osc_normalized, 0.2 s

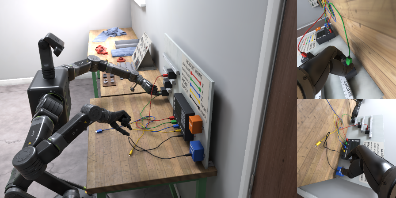R 379 -327 192, 67 -24 -71, 34 94 0, 19, tips 15 23 124, 15 71 125, 7 43 74, -10 40 66, -22 39 59. L 661 334 60, 93 -3 -37, 9 99 13, 5, tips 29 -36 122, 15 -68 126, 6 -45 62, -10 -43 56, -22 -42 51. Base. Camera 305 -1442 908, 14 89 -44, 99 -17 -3

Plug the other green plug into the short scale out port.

[0.000, 0.000, 0.000, 0.000, 0.000, 0.000, 0.59, 0.000, 0.000, 0.000, 0.000, 0.000, 0.000, 0.000, 0.000, 0.000, 0.000, 0.000, 0.000, 0.000, 0.000, 0.000, 0.000, 0.000, 0.000, 0.000, 0.000, 0.000, 0.85, -0.002, 0.024, 0.001, -0.001, -0.023, 0.002, 0.000, 0.000, 0.000, 0.000, 0.000, 0.000, 0.000, 0.000, 0.000, 0.000, 0.000, 0.000]
